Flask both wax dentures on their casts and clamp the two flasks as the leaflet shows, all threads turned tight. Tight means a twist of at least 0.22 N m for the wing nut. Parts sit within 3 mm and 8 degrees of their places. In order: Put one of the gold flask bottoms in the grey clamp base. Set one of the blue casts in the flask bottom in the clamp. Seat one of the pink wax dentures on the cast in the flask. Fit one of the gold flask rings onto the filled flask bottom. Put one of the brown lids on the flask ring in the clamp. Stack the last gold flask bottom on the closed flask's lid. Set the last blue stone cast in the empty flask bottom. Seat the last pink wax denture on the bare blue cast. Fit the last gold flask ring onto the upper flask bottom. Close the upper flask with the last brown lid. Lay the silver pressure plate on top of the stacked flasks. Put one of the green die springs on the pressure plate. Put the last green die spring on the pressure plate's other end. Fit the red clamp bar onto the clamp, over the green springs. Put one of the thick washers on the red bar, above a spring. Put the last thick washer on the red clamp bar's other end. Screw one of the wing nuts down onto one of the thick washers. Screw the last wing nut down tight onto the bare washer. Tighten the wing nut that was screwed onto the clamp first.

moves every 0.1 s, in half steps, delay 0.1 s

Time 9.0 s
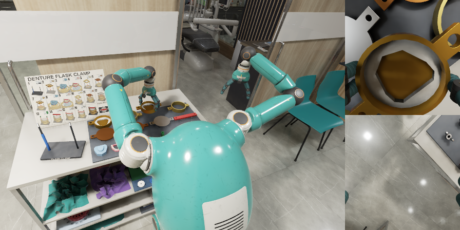C538 R603640488500600500405500532126t500425646i512574647m488574647e656614448 L473679500499600500407499537097t500559646i512445647m488445647e444609436

L423448417498506500500e424458419
L423446417498506500500e429462412
L423446415498506500500e434472408
L423448417498506500500e440482407
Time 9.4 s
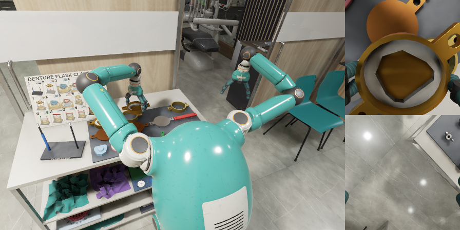C538 R603640488500600500405500532126t500425646i512574647m488574647e656614448 L456669481499600500409499542097t500559646i512445647m488445647e427599417

L423448417498506500500e447488404
L423446417500506500500e453494403
L423446417500506500500e459500404
L423446417e465506404
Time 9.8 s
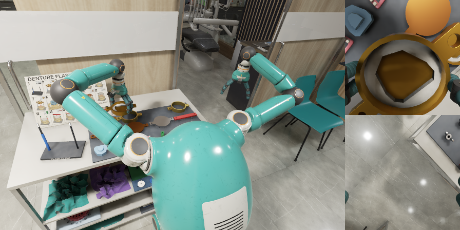C538 R603640488500600500405500532126t500425646i512574647m488574647e656615448 L439658463500600500411500546097t500559646i512445647m488445647e414597396

L423450417498504500500e470512407
L421454416498506500500e476518410
L419462416498508502500e480524412
L417470412498506502500
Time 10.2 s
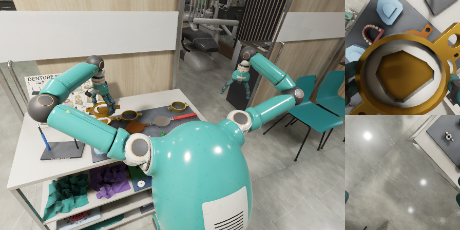C538 R603640488500600500405500532126t500425646i512574647m488574647e656614448 L422648444500600500413500549097t500559646i512445647m488445647e407600374

L417482412500506500500
L415492412500506500500
L413496409498506502500
L415498410498506502500
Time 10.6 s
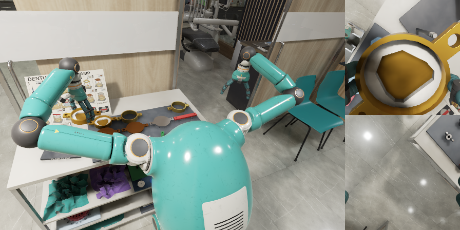C538 R603640488500600500405500532126t500425646i512574647m488574647e656614448 L404646424500600500415500553097t500559646i512445647m488445647e404608355

L417500412498506500500
L417500412498506500500
L424500419
L437500433500504502500
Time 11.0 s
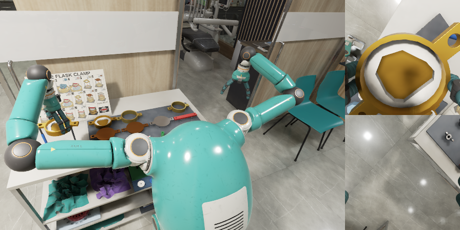C538 R603640488500600500405500532126t500425646i512574647m488574647e656614448 L386646404501600499418501557097t500559646i512445647m488445647e405617341

L456498454500504502500
L474496472
L487494490
hold
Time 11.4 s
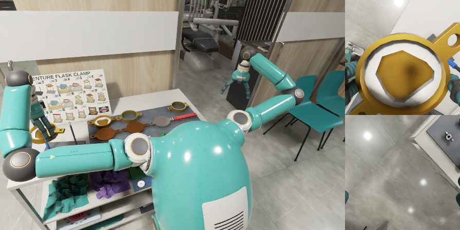C538 R603640488500600500405500532126t500425646i512574647m488574647e656614448 L377647395500600499419501558097t500559646i512445647m488445647e407620335

hold
hold
L501496510
L498496526
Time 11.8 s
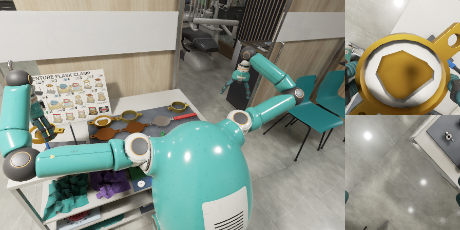C538 R603640488500600500405500532126t500425646i512574647m488574647e656614448 L377647395500600499419500558097t500559646i512445647m488445647e407620335

L496496546
L494496556
L495494548
L498496532500500498500
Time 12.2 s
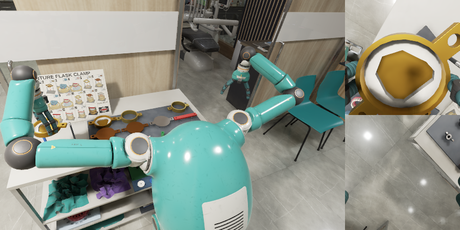C538 R603640488500600500405500532126t500425646i512574647m488574647e656614448 L376647405500600499419501558097t500559646i512445647m488445647e405616342

L500496516
hold
hold
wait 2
L500494498
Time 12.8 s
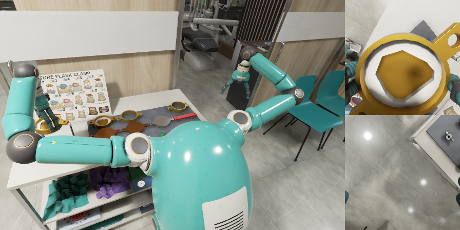C538 R603640488500600500405500532126t500425646i512574647m488574647e656614448 L375647408501600499419501558097t500559646i512445647m488445647e404614346

hold
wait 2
L501498510
L499500522
L495504540
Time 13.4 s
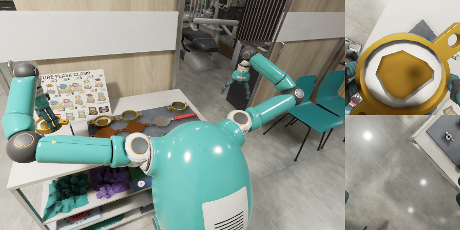C538 R603640488500600500405500532126t500425646i512574647m488574647e656614448 L375647410501600499419501558097t500559646i512445647m488445647e404614346

L493508552
L497514540500502502500
L499518520
L499514504
